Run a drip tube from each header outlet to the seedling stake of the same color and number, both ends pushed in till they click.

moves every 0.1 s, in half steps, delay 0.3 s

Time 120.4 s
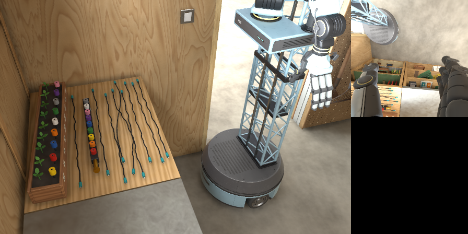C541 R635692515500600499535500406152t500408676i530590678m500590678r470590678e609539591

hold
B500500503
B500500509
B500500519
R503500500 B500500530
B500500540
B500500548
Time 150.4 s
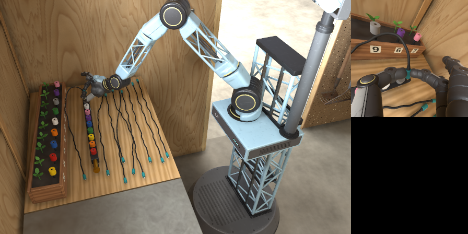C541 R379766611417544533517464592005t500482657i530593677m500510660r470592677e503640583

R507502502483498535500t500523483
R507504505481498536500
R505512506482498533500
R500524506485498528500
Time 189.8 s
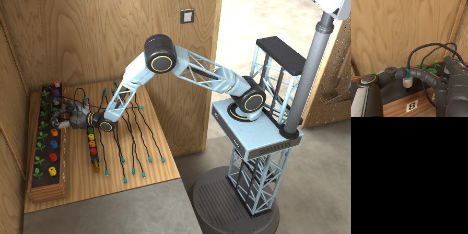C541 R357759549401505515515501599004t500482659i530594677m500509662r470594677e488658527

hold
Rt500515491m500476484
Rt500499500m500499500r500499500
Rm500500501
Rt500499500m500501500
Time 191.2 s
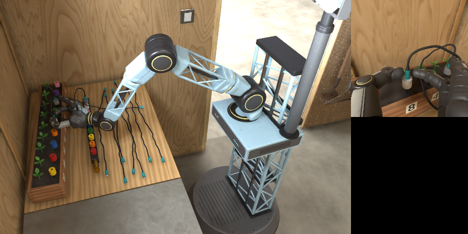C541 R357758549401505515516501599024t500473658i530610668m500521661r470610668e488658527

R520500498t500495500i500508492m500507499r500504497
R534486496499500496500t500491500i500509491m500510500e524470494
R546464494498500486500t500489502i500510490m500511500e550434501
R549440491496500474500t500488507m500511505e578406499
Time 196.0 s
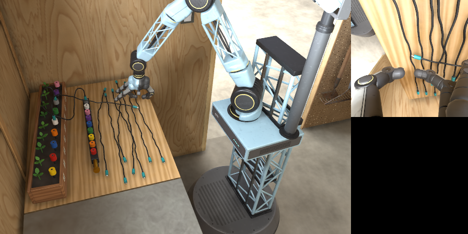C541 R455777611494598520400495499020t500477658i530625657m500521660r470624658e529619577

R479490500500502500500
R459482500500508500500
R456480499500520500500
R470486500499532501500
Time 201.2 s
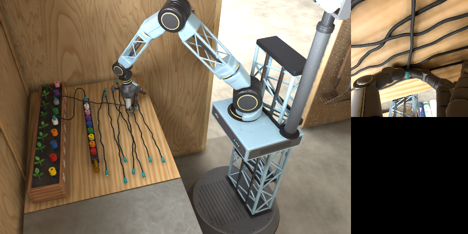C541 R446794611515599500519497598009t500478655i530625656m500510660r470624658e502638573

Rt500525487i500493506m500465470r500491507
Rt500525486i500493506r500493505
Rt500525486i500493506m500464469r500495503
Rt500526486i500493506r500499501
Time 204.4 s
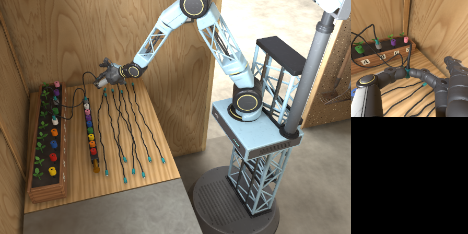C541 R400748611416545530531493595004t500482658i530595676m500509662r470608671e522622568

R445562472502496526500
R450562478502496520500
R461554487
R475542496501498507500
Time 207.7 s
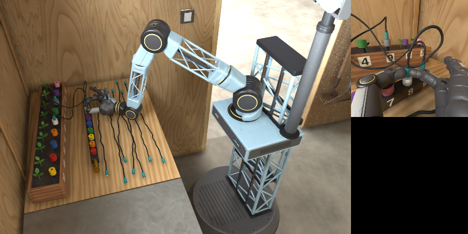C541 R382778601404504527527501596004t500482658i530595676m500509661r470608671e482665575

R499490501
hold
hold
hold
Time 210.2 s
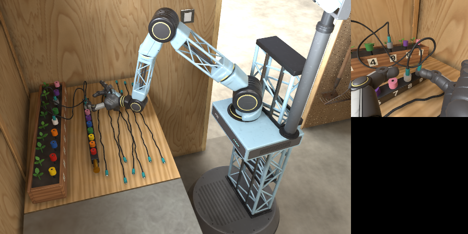C541 R393768598405519526527501596056t500459665i530625657m500539666r470625657e495645572

R532436490492500467500
R530436491489500464500t500501499
R524442491488500463500
R517462489482502465500
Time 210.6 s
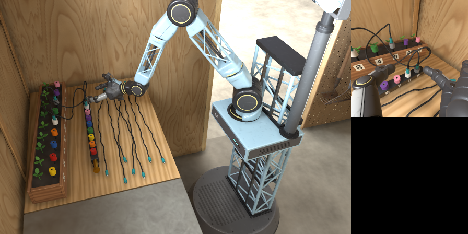C541 R399755596412540524527501596071t500451675i530625657m500546676r470625657e516626568

R511488485477504466500
R506512483475508469500
R507520480472508472500
R518520475472510472500
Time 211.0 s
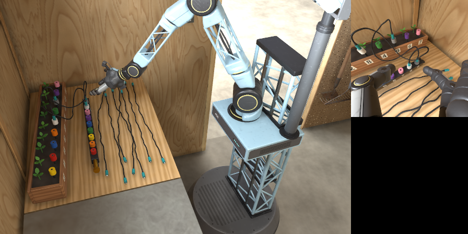C541 R404748594425563519530506595070t500452674i530625657m500546676r470625657e530617566

R531514475473510470500
R544506460473510470500
R555504453474512472500
R562504446479514474500
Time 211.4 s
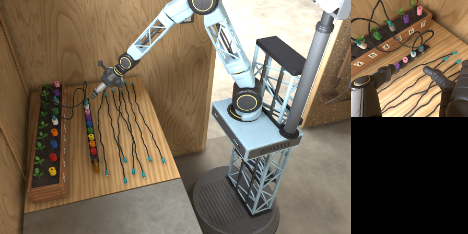C541 R408752589441580510539518590070t500453674i530625657m500546676r470625657e531617566

R566508439480514475500t500502497m500498497e522488477
R568512438483514478500t500505492m500494492
R569516442485514481500t500508487m500491487
R572516434487516482500t500510486m500491487
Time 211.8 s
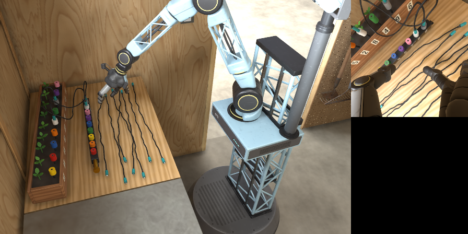C541 R419753579455589501550524583070t500453674i530625657m500545676r470625657e534615562

R578518426487518480500t500509491m500491492
R580518424487518480500t500506495m500491497
R580518424488518478500t500504498m500490499
R581516423488518478500t500503500m500494500
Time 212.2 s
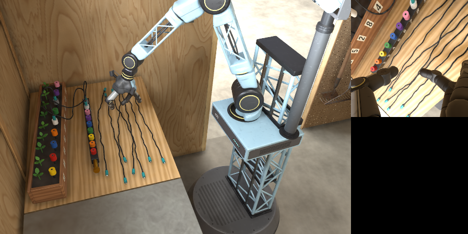C541 R436756564469595495564525573045t500465660i530625657m500533661r470625657e541611556

R580514422488518478500t500503501m500495500
R580516422490518480500t500505502m500496500
R579518423491518478500t500505501
R580518422491518478500t500504501
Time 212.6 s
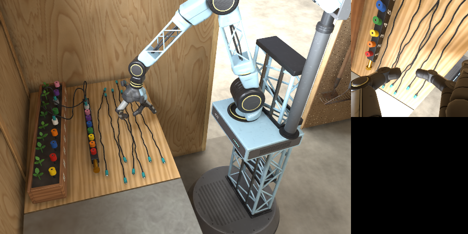C541 R453760547482598490577521561031t500469657i530625657m500524660r470625657e547609551

R580520422492520480500t500504500
R581520423494520478500t500501499i500499501m500496498r500499501
R579520423495520477500t500506496i500494505m500488494r500495504
R574526427495520477500t500500499i500499500m500501500r500501500
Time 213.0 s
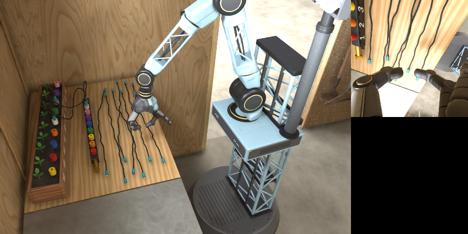C541 R470764531494599486587512548023t500474658i530625657m500521660r470625657e551608547

R564534434497520479500t500501501i500501499e480508481
R549542453498514483500e465512483
R528544472499508490500
R513536488499504496500
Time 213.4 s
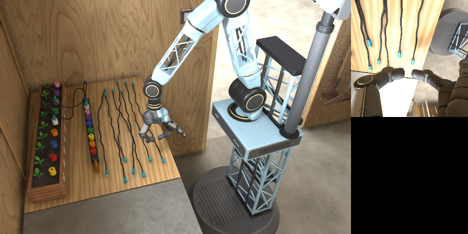C541 R486769515507598483594499534018t500477657i530623658m500518659r470624657e550609542

R504524496
hold
R500504500
hold
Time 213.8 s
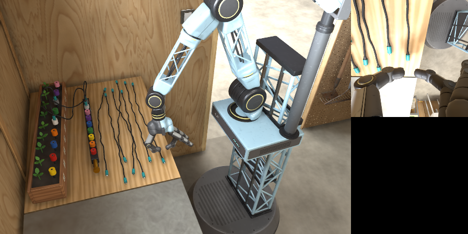C541 R490776511511598483595495530021t500477658i530624657m500521660r470625656e544611539

hold
R497520500500498500500
R497542500501494499500
R494562500500492497500
R494566500500492500500
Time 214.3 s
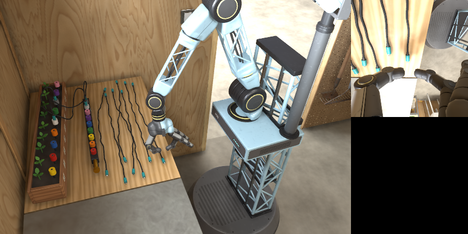C541 R490777511511598482595495530021t500477658i530624657m500521660r470625656e543612539

R497556503
R500542500500498500500
R500526500
R500516500
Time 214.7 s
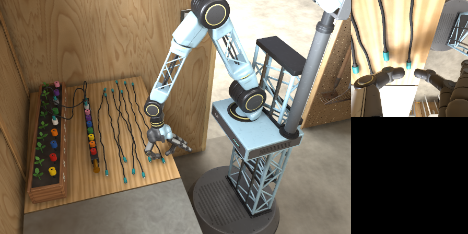C541 R489790511512598484593494536021t500477658i530624657m500521660r470625656e529619535

R500508500
Rt500499501
Rt500503501m500497500
Rt500504502m500496501
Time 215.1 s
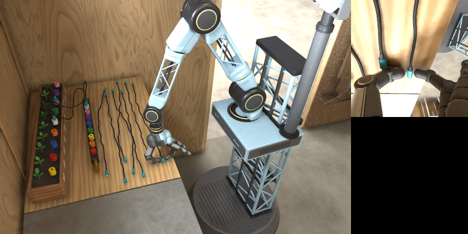C541 R489795511512598483593494536020t500478657i530624657m500521660r470625656e526621535

Rm500495501
Rm500495500
Rt500502501m500495500
Rt500502501m500495500
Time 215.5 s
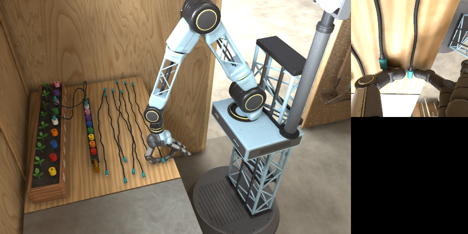C541 R489795511512598483593495536016t500480656i530624657m500519660r470625656e526621535

Rt500502499i500499501m500493496r500498502
Rt500511493i500494505m500479486r500494505
Rt500520487i500493506m500468474r500493506
Rt500522486i500492506m500466473r500493506
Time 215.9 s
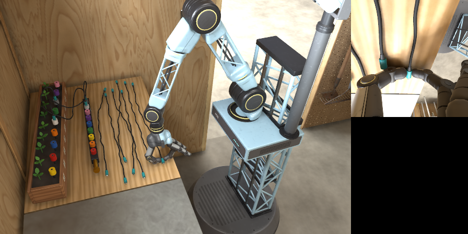C541 R489795511512598484593495536009t500482657i530624657m500514660r470625656e526621535

Rt500523486i500492506m500466474r500492506
Ri500492506r500492506
Ri500492505r500492506
Ri500492505m500465473r500492505
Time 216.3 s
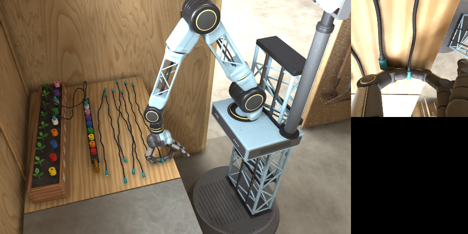C541 R489795511512598484593494536005t500483655i530616664m500512658r470618663e525621535

Ri500492505
R503498500i500492505
R503490500i500492504r500495503
R500476500500500500500t500521486i500494503m500467474r500493504
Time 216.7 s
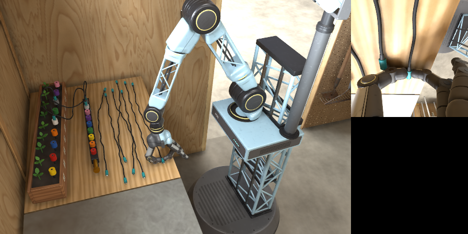C541 R489795511512598484593494536005t500484656i530607670m500512659r470607671e525621535

R497456500t500518488i500493503m500470478r500492504
R485438492498498504500t500515491i500491504m500474483r500492504
R467422482497492511500t500512493i500491504m500479487r500493503
R450414472495488515500t500510495i500495502m500483491
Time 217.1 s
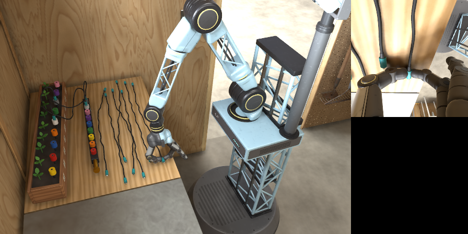C541 R489792511512598484593494536005t500484656i530598675m500512659r470600674e530618535

R441414468495488518500t500510494i500500499m500483490r500499500
R434416466495488518500t500512493i500503498m500481488r500499500
R432418467496486520500t500514491i500504498m500477485r500501499
R431420469496486522500t500517489i500504499m500474482
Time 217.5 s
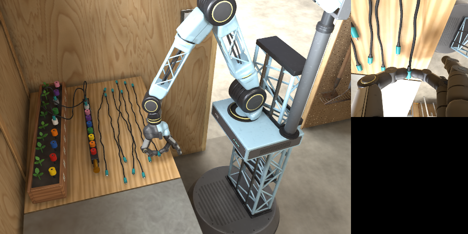C541 R481775507505598482591503541005t500483657i530589679m500512660r470593678e543612538

R429420470496486522500i500502500
R426422473496486522500t500513492i500498501m500479487r500497501
R423424475497488524500t500510494m500483490r500498501
R420426481497488524500t500512493i500499500m500481489r500499500
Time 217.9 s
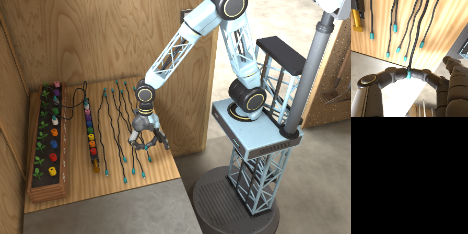C541 R467758500493597479585517550005t500484657i530594677m500512659r470593677e551609540

R417428489500488524500i500501499r500502499e504498513
R412434502500488524500i500502499
R409442513502488526500t500514491i500502499m500477485
R407452526504488526500t500517489m500474482r500502500
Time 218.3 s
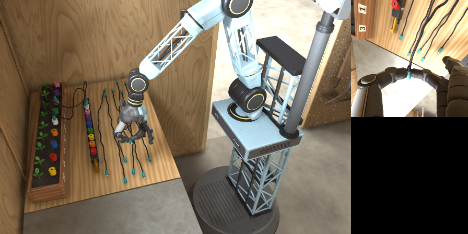C541 R450742495479595476576531557005t500484657i530592677m500512660r470592677e553608542

R406464542507490523500t500519487m500471479
R410476558509492522500t500521485i500501500m500468475
R415486570509494522500t500523484m500465472
R420494576510494520500
